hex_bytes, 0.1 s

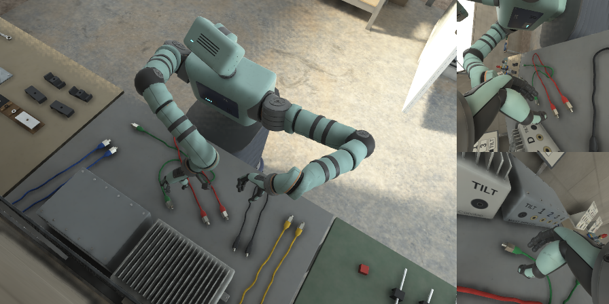R -89 1061 508, 0 100 0, -99 0 -13, 38, tips 13 14 104, 20 64 106, 6 65 105. L 142 974 455, -35 90 -26, 60 0 -80, 33, tips 13 -16 104, 20 -63 106, 5 -62 105. Base. Camera 1141, 7 85 53, 100 -9 0

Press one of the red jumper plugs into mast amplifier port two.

8197E37E185E8448B59FC800800800800800800800800800800800800800800800958800800800800800800800800800800800800
